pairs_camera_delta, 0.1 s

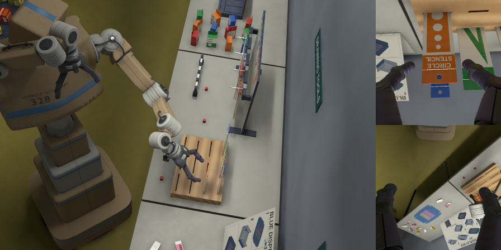R -387 -133 1518, -2 64 77, 84 -41 36, 126, tips 0 -74 146, 0 74 147. L 48 182 1765, 65 52 55, 16 -80 57, 75, tips 0 46 146, 0 -45 147. Base. Camera 1729, 7 -57 -82

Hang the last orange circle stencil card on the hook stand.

R: position x=+0 y=+0 z=+0 | L: position x=+17 y=+5 z=+4 grip=+1 thumb thumb_x=+0 thumb_y=+0 thumb_z=+0 index index_x=+0 index_y=+0 index_z=+0 | base forward=+0 left=+0 turn_left=+0.0
